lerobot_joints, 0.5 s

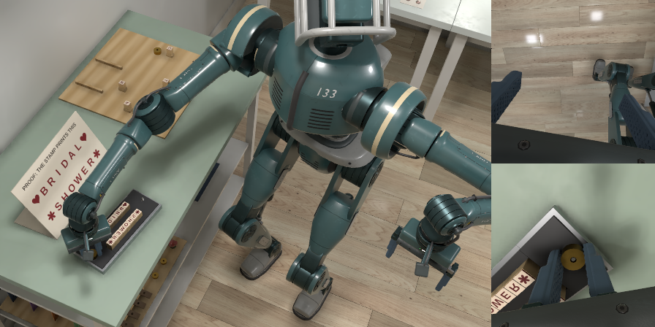R joints 69 14 -62 29 -119 81 -55, 633 -249 36, 1 0 -100, 92 -40 1, 24. L joints -42 84 68 120 100 -115 27, 296 433 302, 0 0 -100, 0 -100 0, 110. Torso joints 381. Base. Camera 1044 499 1456, -50 -35 -79, -63 78 5
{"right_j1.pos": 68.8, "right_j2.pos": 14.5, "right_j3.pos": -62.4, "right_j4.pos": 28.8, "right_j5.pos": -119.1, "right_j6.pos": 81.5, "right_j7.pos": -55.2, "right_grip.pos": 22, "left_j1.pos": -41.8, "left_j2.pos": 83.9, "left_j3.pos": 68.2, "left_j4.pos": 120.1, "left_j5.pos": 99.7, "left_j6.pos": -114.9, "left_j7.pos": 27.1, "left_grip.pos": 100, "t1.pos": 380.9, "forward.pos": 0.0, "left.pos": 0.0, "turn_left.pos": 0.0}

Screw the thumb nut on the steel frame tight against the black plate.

{"right_j1.pos": 68.5, "right_j2.pos": 13.7, "right_j3.pos": -59.2, "right_j4.pos": 27.8, "right_j5.pos": -122.0, "right_j6.pos": 82.2, "right_j7.pos": -13.7, "right_grip.pos": 11, "left_j1.pos": -41.7, "left_j2.pos": 84.0, "left_j3.pos": 68.3, "left_j4.pos": 120.0, "left_j5.pos": 99.8, "left_j6.pos": -115.0, "left_j7.pos": 27.1, "left_grip.pos": 100, "t1.pos": 380.0, "forward.pos": 0.0, "left.pos": 0.0, "turn_left.pos": 0.0}
